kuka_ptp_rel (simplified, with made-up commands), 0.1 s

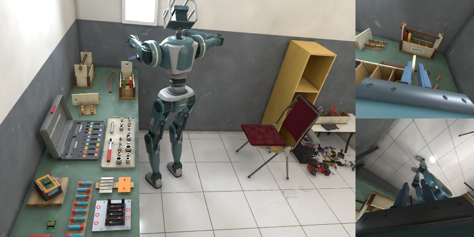R joints 87 79 -86 117 -75 94 94, 337 -326 273, -20 18 -96, -82 -57 6, 31. L joints 89 -6 -123 71 56 -115 141, 530 107 228, 43 84 -34, 89 -46 1, 15. Torso joints 494. Base. Camera -1430 1192 1143, 62 -55 -56, -60 -79 11

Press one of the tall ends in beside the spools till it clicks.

R: PTP_REL {A1 -0.01, A2 0.07, A3 -0.01, A4 0.01, A5 0.00, A6 -0.02, A7 -0.07}
L: PTP_REL {A1 0.01, A2 0.04, A3 -0.02, A4 -0.05, A5 -0.05, A6 0.05, A7 -0.08}
